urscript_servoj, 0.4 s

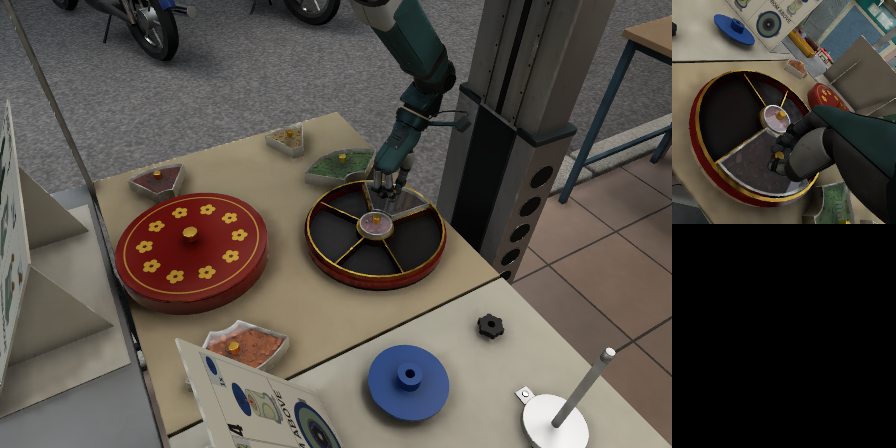R joints -18 100 122 -78 3, 271 87 56, -3 2 -100, 96 27 -2, 7, tips 16 31 124, 24 53 126, 7 54 125. Torso joints 965. Base. Camera 700 705 701, -31 -64 -70, -90 44 1
servoj([-0.3168, 1.7424, 2.1340, -1.3592, 0.0497])
rq_move(236)
set_thumb([0.016, 0.031, 0.124])
set_index([0.024, 0.053, 0.126])
set_middle([0.007, 0.054, 0.125])
set_torso([0.965])
set_base([0.000, 0.000, 0.0000])

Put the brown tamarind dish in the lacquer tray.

servoj([-0.3133, 1.7452, 2.1317, -1.3584, 0.0474])
rq_move(224)
set_thumb([0.016, 0.028, 0.124])
set_index([0.024, 0.057, 0.126])
set_middle([0.006, 0.057, 0.125])
set_base([0.000, 0.000, 0.0001])
